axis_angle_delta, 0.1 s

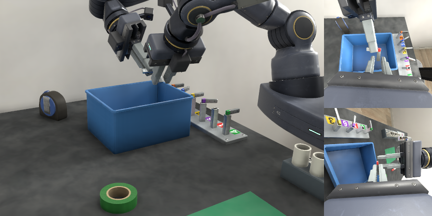R 579 -76 1010, -26 76 -59, 0 61 79, 5. L 563 -40 997, 0 -61 -79, -100 0 0, 19. Camera 884 676 1222, -39 -85 -35, -92 40 4

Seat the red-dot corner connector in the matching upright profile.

right position: -0.5 -0.3 -0.1; rotation: -0.97 -0.16 0.20 2.6; gripper: 0.0
left position: 0.0 1.4 1.1; rotation: -0.39 -0.92 0.05 0.1
